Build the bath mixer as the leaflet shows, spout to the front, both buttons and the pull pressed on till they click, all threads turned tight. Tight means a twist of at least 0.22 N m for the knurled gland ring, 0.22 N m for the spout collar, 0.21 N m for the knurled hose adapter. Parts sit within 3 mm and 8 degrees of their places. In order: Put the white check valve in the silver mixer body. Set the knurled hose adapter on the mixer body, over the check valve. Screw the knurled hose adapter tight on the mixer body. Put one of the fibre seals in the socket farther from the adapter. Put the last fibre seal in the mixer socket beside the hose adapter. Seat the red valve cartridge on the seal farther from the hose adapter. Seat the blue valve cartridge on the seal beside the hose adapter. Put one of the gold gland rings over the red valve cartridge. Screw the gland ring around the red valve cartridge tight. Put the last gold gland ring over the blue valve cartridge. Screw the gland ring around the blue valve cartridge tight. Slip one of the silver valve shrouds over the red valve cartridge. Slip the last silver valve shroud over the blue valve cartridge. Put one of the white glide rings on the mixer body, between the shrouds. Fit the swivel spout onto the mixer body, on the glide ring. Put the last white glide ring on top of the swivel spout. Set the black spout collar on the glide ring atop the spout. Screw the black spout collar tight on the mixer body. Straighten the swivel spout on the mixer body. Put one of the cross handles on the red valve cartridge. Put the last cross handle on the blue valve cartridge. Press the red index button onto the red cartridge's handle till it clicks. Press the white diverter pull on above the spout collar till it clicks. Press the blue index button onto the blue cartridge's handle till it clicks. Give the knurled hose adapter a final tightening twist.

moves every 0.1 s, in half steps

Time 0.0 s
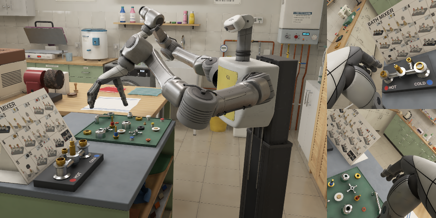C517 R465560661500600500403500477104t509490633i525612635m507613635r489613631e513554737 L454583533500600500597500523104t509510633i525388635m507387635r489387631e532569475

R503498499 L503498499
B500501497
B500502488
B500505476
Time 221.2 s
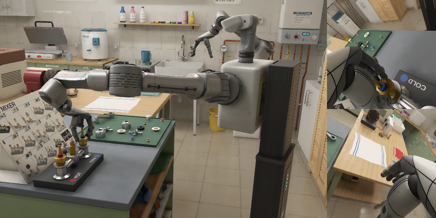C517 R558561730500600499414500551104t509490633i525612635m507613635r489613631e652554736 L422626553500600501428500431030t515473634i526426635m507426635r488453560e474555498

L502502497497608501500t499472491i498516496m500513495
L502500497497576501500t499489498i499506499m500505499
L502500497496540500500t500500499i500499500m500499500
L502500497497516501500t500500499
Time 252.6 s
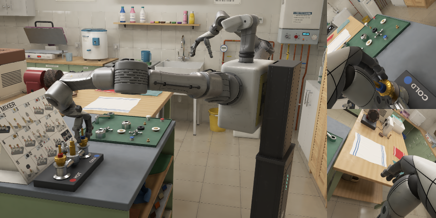C517 R558561730500600499414500551104t509490633i525612635m507613635r489613631e652554736 L423627553500600500462500407031t515474634i526428635m507426635r489456566e481551489

Lt503467488i497517494m499517493r500499497
Lt503463486i497519493m499519492r500499497
L501500498500514500500t503464486r500499497
L501500498500536500500t503464486
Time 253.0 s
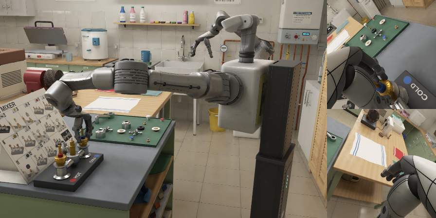C517 R558561730500600499414500551104t509490633i525612635m507613635r489613631e652554736 L423627553500600500461500408030t515473633i526428635m506426635r489455563e480551490

L501500498500542500500t502468489i498517495m501517493r500499498
L500500500500534500500t502466488i498517495m501517493
L500500500500522500500t502464486i497518494m501518492r499498499
Lt502464486i497518494
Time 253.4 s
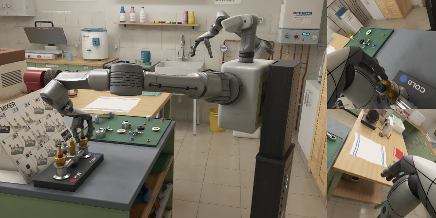C517 R558561730500600499414500551104t509490633i525612635m507613635r489613631e652554736 L423627553500600500439500421030t515473633i526429635m506426635r489454560e477554495

Lt502464486
Lt502464487
Lt502466488i498517494m500517493
Lt500483496i499509498m500508497
Lt500500499i500500501m501500500
Lt500501500i500499500m501499500
Lm500499500
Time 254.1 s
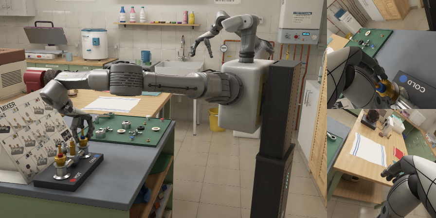C517 R558561730500600499414500551104t509490633i525612635m507613635r489613631e652554736 L423627553500600500438500422034t514476633i525427636m506425635r488453560e476554495

Lt500499500i500500499
Lt500500499i500499500m500498500
Lt499504499i500495500m500494500r500501501
Lt499505500i500492500m501492500r500502505
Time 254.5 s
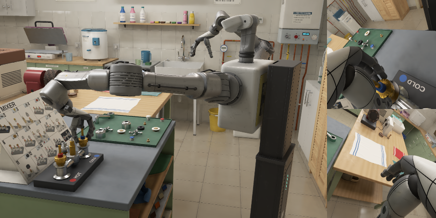C517 R558561730500600499414500551104t509490633i525612635m507613635r489613631e652554736 L422627553500600500437500422041t514479633i525423635m506421635r488454561e476554495

L503498499i500493500r500501505
Lt500501501i500497500m501499500r501501506e496494507
Lt500499501r501501506
hold
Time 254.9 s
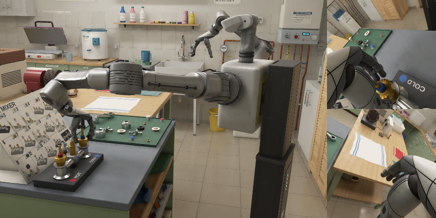C517 R558561730500600499414500551104t509490633i525612635m507613635r489613631e652554736 L423627553500600500437500422046t513481634i525418635m507418635r489456569e476553495

Lr500501503
Lr500501502
Lt500501500i500499501m500499501
L503482499t499504500i500496501m500496501
L502454501t499506500i500494500m500494500
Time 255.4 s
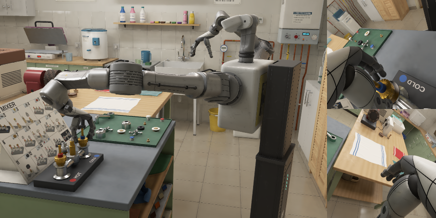C517 R558561730500600499414501551104t509490633i525612635m507613635r489613631e652554736 L423626553500600500437500422048t513481634i526417636m507417636r489457571e476552495

L502430508500506500500
L503418523500510500500
L503432549500520500500
L504460575500532500500e461494565
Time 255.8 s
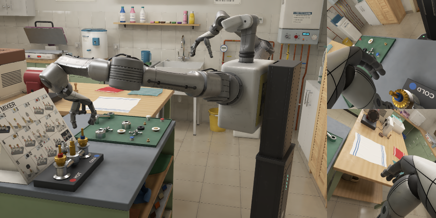C517 R558561730500600499414500551104t509490633i525612635m507613635r489613631e652554736 L423611558500600500431500428058t513486634i526412635m507412635r489457571e475549498

L503496591498540499500e451506585
L504522598498542499500e450520594
L505538596500542500500e454530596
L505542592502542501500e459532599
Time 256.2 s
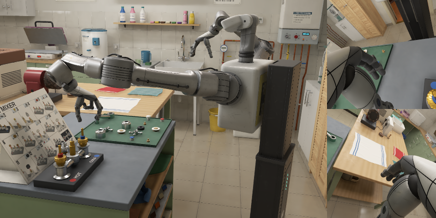C517 R558561730500600499414501551104t509490633i525612635m507613635r489613631e652554736 L423614578500600500412500452058t513486634i526412635m507412635r489457571e466552517

L505542592500542500500e466536606
L506542595500540500500e471536613
L504544594501540503500e479532616
L505542592501540503500
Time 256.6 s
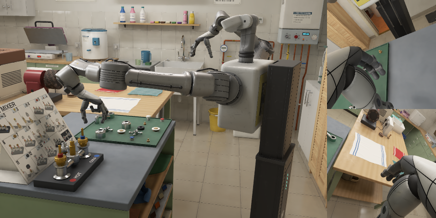C517 R558561730500600499414500551104t509490633i525612635m507613635r489613631e652554736 L424623599500600500402500481058t513486634i526412635m507412635r489457571e460559540

L505542592500542500500
L505542592500540500500
L505540580501536503500
L503532560501528503500
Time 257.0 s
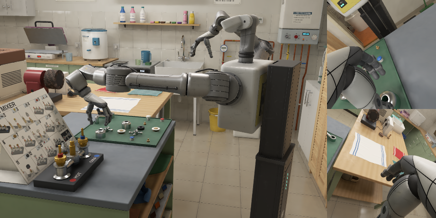C517 R558561730500600499414500551104t509490633i525612635m507613635r489613631e652554736 L425632617501600500400501507058t513486634i526412635m507412635r489457571e460567566

L503520534501516503500
hold
hold
L501498494500500500500
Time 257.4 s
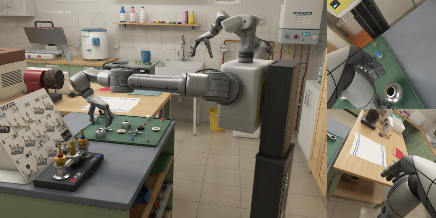C517 R558561730500600499414500551104t509490633i525612635m507613635r489613631e652554736 L425635623500600500402500517058t513486634i526412635m507412635r489457571e462570573

hold
L503498499
hold
L502512497
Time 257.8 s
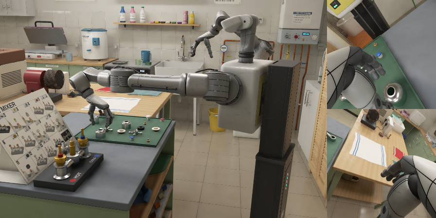C517 R558561730500600499414501551104t509490633i525612635m507613635r489613631e652554736 L425635623500600500402500518058t513486634i526412635m507412635r489457571e462570574

L503532495e505518515
L503544495e507524516
L500542496e509524517
L502534497e507526519
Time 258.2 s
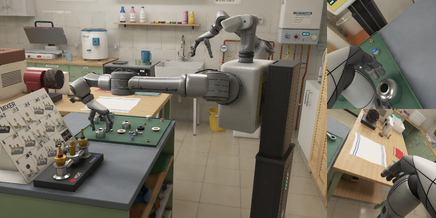C517 R558561730500600499414500551104t509490633i525612635m507613635r489613631e652554736 L425644623500600500402500517058t513486634i526412635m507412635r489457571e463574576

L504522498e507520516
L503512495e506508513
Le505510508
L502498497502500501500
